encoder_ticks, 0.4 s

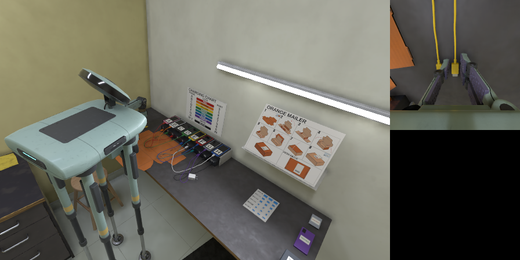R joints -62 92 93 59 -94 -88 27, 785 352 778, 0 0 -100, 41 91 0, 23. Torso joints 604. Base. Camera -475 -756 1808, 77 34 -55, 45 -89 8
1345,3096,3111,2722,982,1044,2352,23,604,0,0,2048

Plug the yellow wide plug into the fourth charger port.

1345,3095,3111,2724,984,1046,2350,13,604,0,0,2048
